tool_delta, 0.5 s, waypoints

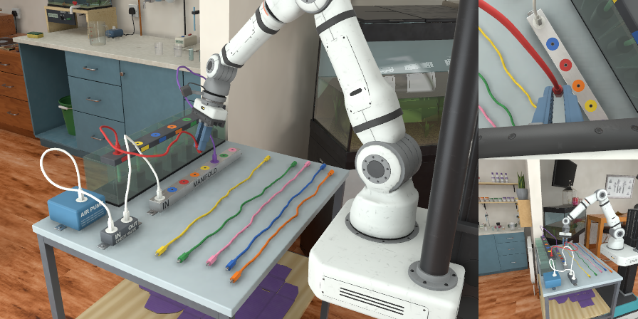R -101 525 1240, -27 95 -15, -54 -2 84, 13. Camera 671, 1 42 91, 100 -2 0

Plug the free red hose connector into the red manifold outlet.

R517518564501540505487
